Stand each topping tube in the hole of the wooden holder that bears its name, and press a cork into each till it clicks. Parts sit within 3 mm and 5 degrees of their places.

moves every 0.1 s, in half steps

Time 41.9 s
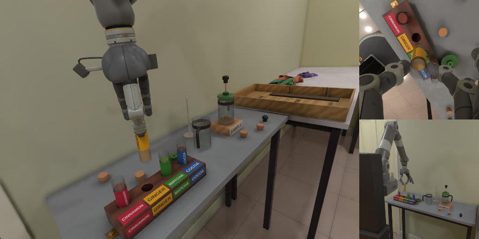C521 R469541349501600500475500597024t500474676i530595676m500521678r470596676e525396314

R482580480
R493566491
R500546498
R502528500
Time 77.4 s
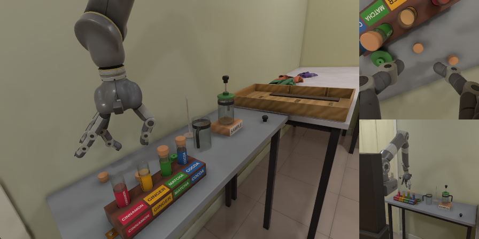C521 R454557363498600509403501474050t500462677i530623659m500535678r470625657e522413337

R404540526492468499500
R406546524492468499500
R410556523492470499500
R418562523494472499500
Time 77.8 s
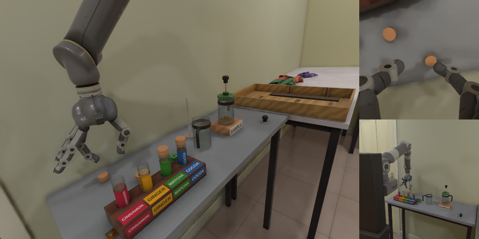C521 R434568368499600502412500452050t500462676i530623659m500535678r470625657e512436345

R436562519496478498500
R453556511498484500500
R475542507500490502500
R488526503500496502500
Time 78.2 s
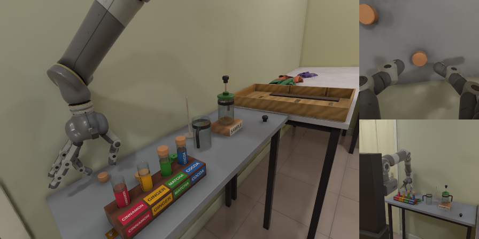C521 R425579371500600500418500443050t500462676i530623659m500535678r470625657e504455345

R496512500
hold
hold
hold
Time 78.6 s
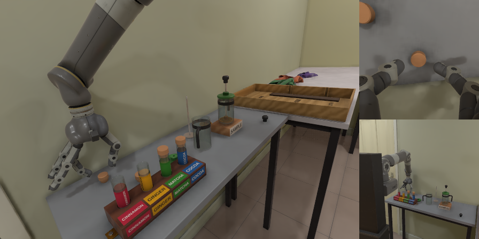C521 R425580371500600500418500443050t500462676i530623659m500535678r470625657e504457345

R500508502
R500518500
R500526500
R500526500t500505500i500502498m500496500
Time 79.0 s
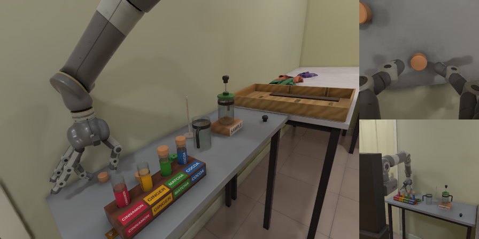C521 R425584371500600500418500443050t500462676i530623659m500535678r470625657e503460344

R500524500m500495500
R500520500t500506500m500495500
R498512500t500506500m500495500
Rt500506500m500495500
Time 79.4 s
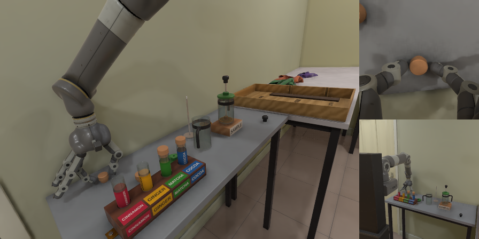C521 R425587371500600500418500443036t500469676i530622659m500529678r470625657e503463344

R500502498t500506500m500495500
Rt500506500m500495500
Rt500506500m500495500
Rt500503499m500496499
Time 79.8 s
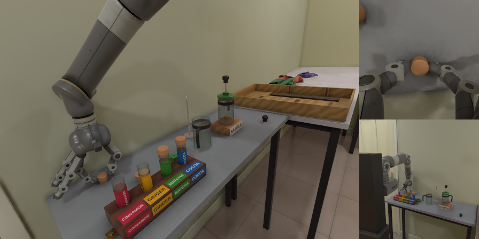C521 R425587371500600500418500443028t500474676i530622659m500526679r470625657e503463344

Rt500508497i500499500m500488496r500495504
Rt500513495i500496503m500479492r500493506
Rt500515494i500493506m500476490r500493506
Rt500515495i500494504m500476491r500492506
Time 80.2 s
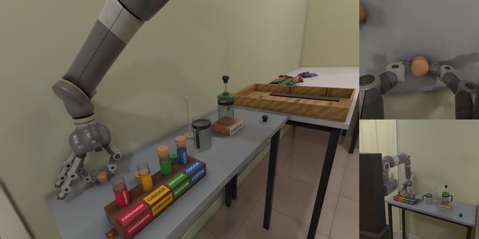C521 R425588371500600500418500443025t500476675i530614666m500524678r470618663e503463344

R500498500i500495503r500492506
R500488500i500496503r500492506
R502474498i500492505r500492505
R509452491500506500500i500493504r500492505
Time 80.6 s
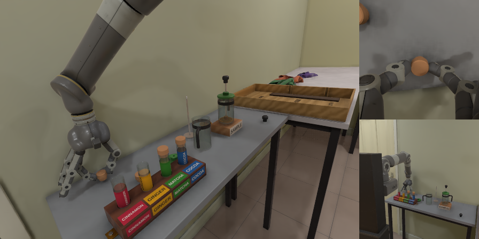C521 R425584370500600500417500444025t500476675i530606671m500524678r470607670e503461344

R518434480500514500500i500497502r500493504
R531424465500522500500i500497501r500493504
R541424452500528500500
R548428443498530500500r500495502e535398486
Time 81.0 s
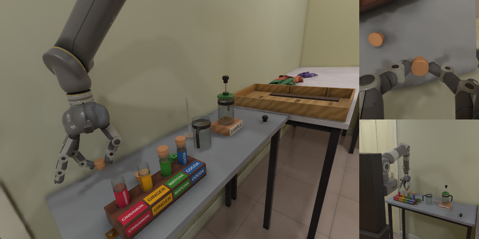C521 R432567362499600501409499459025t500476675i530601673m500524678r470600674e508440343

R552436438498528500500i500496502e534406482
R556446434498526498500i500495503r500497501e531414473
R557456428498524498500i500495502r500497501e531420467
R559466428500518498500e529430465
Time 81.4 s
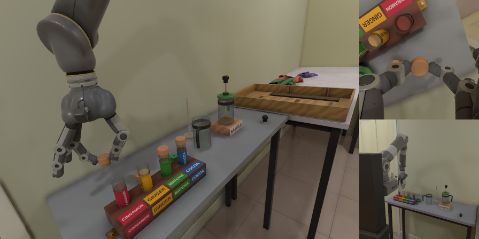C521 R445556347498600500403498478025t500476675i530596676m500524678r470596676e515420337

R557474432500512498500
R548486441498508498500i500499500
R536496456
R522506476
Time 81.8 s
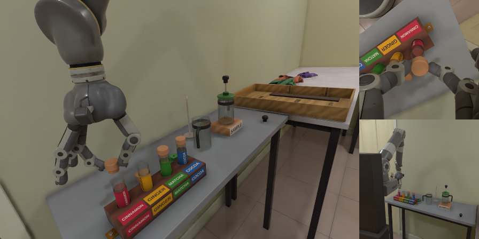C521 R455554335498600500402499483025t500476675i530594676m500524678r470595676e520410331

R509512489
R502510498
hold
hold
hold
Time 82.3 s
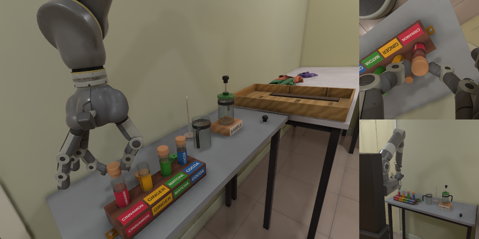C521 R455555334499600500402499482025t500476675i530594676m500524678r470595676e519410331

R500502500
R498506500
R498510502
R500512500
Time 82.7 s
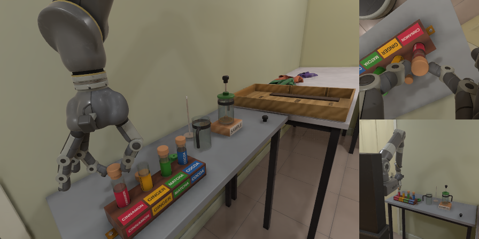C521 R455557335499600500402499482025t500476675i530594676m500524678r470595676e518411331

R500512500
R500510500
R500510500
R500512500
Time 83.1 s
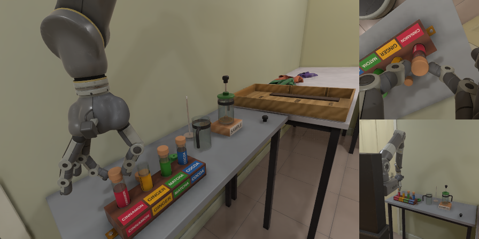C521 R455559335499600500402499482025t500476675i530594676m500524678r470595676e517412331

R500512500
R502510500
R502506500
hold
hold
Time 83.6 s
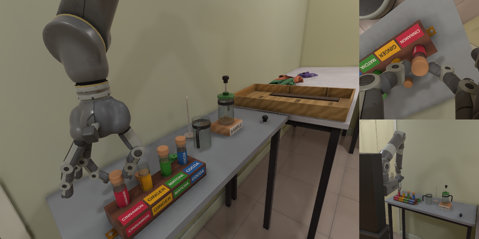C521 R455561335499600500402499482026t500475676i530594676m500524678r470595676e516414331

R500500500t500508498m500486496
Rt500501500m500499500
Rt500499500m500501500
R500500500t500498500m500502500
Rt500496500m500503500
Rt500492500i500507497m500507500r500507497
Rt500489500i500516492m500509500r500516491
Ri500517491m500506500r500517490
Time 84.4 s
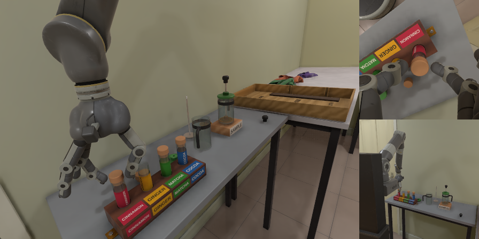C521 R455561334499600500402499482042t500467676i530602673m500532678r470602673e516414331

Rt500495500i500516490r500516490
R500496500i500514489r500512491
R500484500i500511491r500510492
R500472500502502500500r500507494
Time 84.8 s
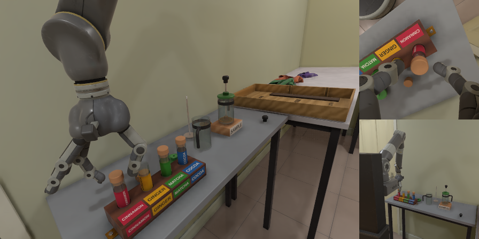C521 R455559335499600500402499482049t500463676i530621660m500535678r470619661e517413331

R494470499506502499500i500504497r500505496
R482474498508500499500
R462484498508500499500
R450494499508500501500
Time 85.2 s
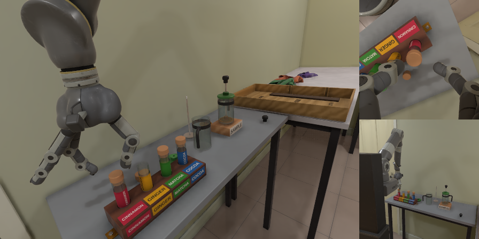C521 R451554334499600505401500483049t500462676i530625657m500535678r470624657e516410326

R458504498
R476510498
R490516501
R498522500
